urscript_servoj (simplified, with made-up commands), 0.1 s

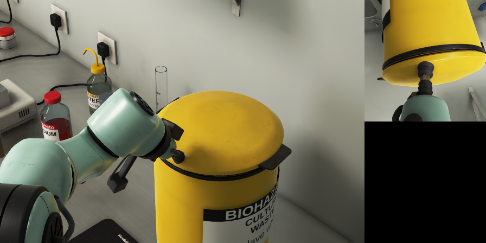R joints -44 12 -2 112 -47 30 69, 771 245 367, 64 8 -76, -15 99 -2, 0. Camera 224 -354 1053, 54 59 -60, 74 -68 0
servoj([-0.7732, 0.2069, -0.0360, 1.9490, -0.8119, 0.5267, 1.2023])
rq_move(255)

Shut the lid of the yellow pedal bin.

servoj([-0.7658, 0.2064, -0.0353, 1.9516, -0.7981, 0.5111, 1.1979])
